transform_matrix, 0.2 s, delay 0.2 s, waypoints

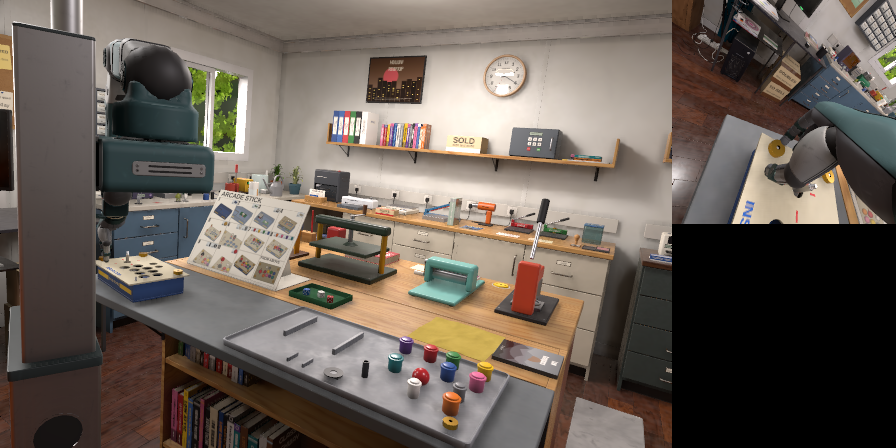R 64 597 80, 0 0 -100, 4 100 0, 20, tips 15 24 124, 15 75 126, 7 44 74. Base. Camera -138 -836 452, 58 80 -16, 82 -57 9
matrix: -0.999 0.035 -0.001 0.064 0.035 0.999 0.004 0.597 0.001 0.004 -1.000 0.080; gripper: 0.020; thumb: 0.015 0.024 0.124; index: 0.015 0.075 0.126; middle: 0.007 0.044 0.074
base: 0.000 0.000 0.000

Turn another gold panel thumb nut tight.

matrix: -1.000 0.025 0.000 0.050 0.025 1.000 -0.001 0.624 0.000 -0.001 -1.000 0.079; gripper: 0.017; index: 0.015 0.069 0.125
base: 0.000 0.000 -0.001
